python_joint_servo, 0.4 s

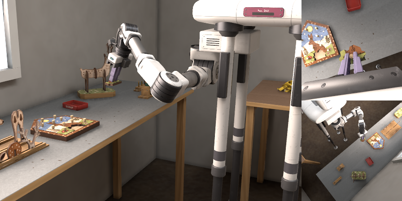R joints -91 87 58 131 83 96 -31, 606 148 1045, 39 -8 -92, -16 -99 1, 10. Torso joints 605. Base. Camera -262 1586 1385, 42 -87 -25, -90 -43 1
arm.servo_j([-1.583, 1.516, 1.019, 2.280, 1.444, 1.669, -0.539])
arm.gripper.move(0.010)
torso.move(0.605)
base.move(0.000, 0.000, 0.000)

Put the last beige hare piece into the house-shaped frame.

arm.servo_j([-1.667, 1.418, 1.144, 2.126, 1.594, 1.625, -0.282])
arm.gripper.move(0.000)
